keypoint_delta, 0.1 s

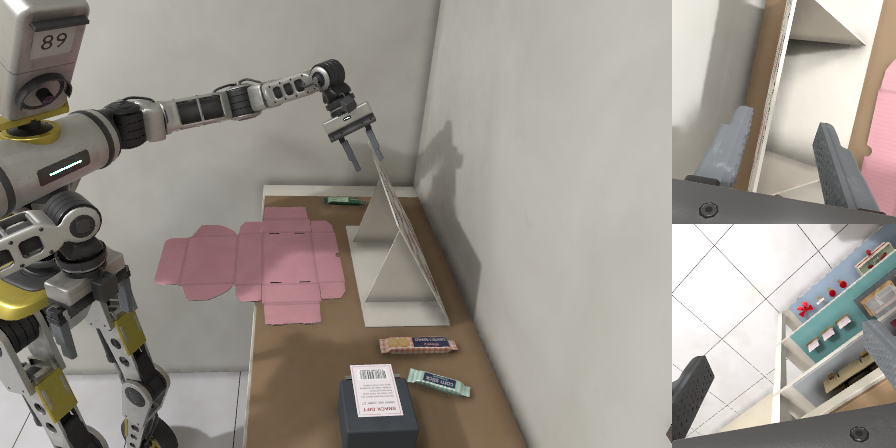R -352 614 644, 0 100 0, 41 0 91, 110. L 101 503 1100, 49 82 -30, -87 49 -7, 46. Base. Camera 808, 3 52 85, 100 -6 0

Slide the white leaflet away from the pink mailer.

R500500500 L501501499503500501502499501 B500500500
